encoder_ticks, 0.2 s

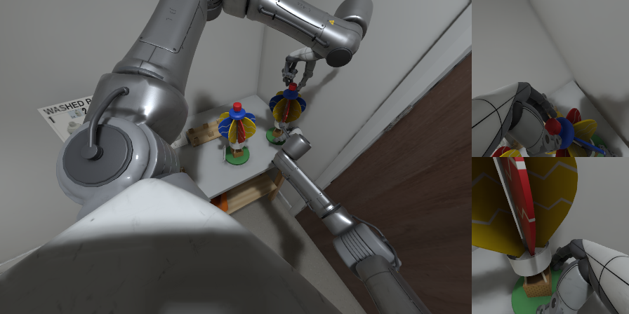R joints 48 -3 -64 71 -3 -55 115, 660 262 792, 17 66 -74, 97 -24 1, 71, tips 12 8 134, 26 95 136, 9 95 134, -11 44 70. L joints 104 58 -99 105 84 -100 140, 669 282 1046, 0 0 -100, -23 -97 0, 31, tips 15 -27 134, 26 -74 135, 7 -74 135, -11 -43 71. Torso joints 672. Base. Head 43 54. Camera 105 51 1361, 43 41 -81, 69 -73 0
2589,2015,1324,2852,2012,1421,3358,71,12,8,134,26,95,136,9,95,134,-11,44,70,3231,2704,918,3245,3004,906,3646,31,15,-27,134,26,-74,135,7,-74,135,-11,-43,71,672,0,0,2048,2541,2660

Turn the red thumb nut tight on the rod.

2586,2011,1318,2830,2003,1433,3364,72,12,7,134,26,94,136,7,95,135,-11,44,70,3229,2702,917,3242,3003,907,3643,31,15,-27,134,26,-74,135,7,-74,135,-11,-43,71,671,0,0,2048,2541,2660
